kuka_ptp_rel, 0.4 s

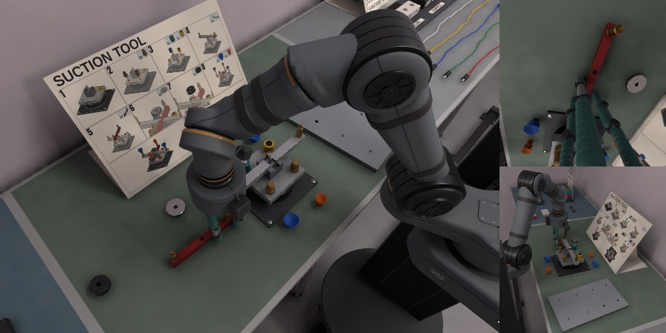R joints 69 -25 25 104 -16 59 -117, 372 -396 19, 0 0 -100, 84 -55 0, 43. Torso joints 674. Camera 550 -136 675, -41 -41 -82, -71 70 0

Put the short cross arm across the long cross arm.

PTP_REL {A1 -0.08, A2 0.09, A3 0.02, A4 0.04, A5 0.00, A6 -0.03, A7 0.36}
GRIP(0.8)
